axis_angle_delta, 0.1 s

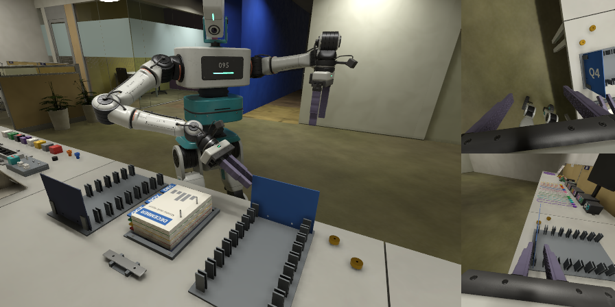R 554 -115 132, 72 45 -53, 54 -84 1, 27. L 520 200 302, 0 0 -100, 49 -87 0, 128. Base. Camera 1130 -510 512, -81 45 -38, 48 87 1

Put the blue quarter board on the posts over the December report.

right position: 1.1 0.8 -2.1; rotation: 0.69 0.69 0.23 0.1
left position: 0.0 0.0 0.0
base: 0.0 0.0 0.0
